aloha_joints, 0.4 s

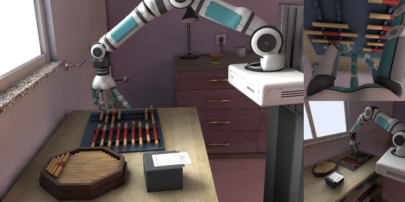R joints 20 54 73 0 53 -55, 675 -227 94, -1 0 -100, 82 58 -1, 18, tips 0 -17 146, 113 -37 129, 10 14 147, -10 13 147, -112 -36 129. Torso joints 713. Base. Camera 649 1249 588, -11 -94 -31, -99 13 -4
[0.353, 0.938, 1.273, -0.007, 0.933, -0.962, 0.11, 0.000, -0.017, 0.146, 0.113, -0.037, 0.129, 0.010, 0.014, 0.147, -0.010, 0.013, 0.147, -0.112, -0.036, 0.129, 0.713, 0.000, 0.000, 0.000]

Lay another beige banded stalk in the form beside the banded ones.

[0.459, 1.053, 1.127, -0.043, 1.041, -0.545, 0.11, 0.000, -0.018, 0.147, 0.113, -0.037, 0.129, 0.010, 0.013, 0.147, -0.010, 0.013, 0.147, -0.113, -0.036, 0.130, 0.713, 0.000, 0.000, 0.000]
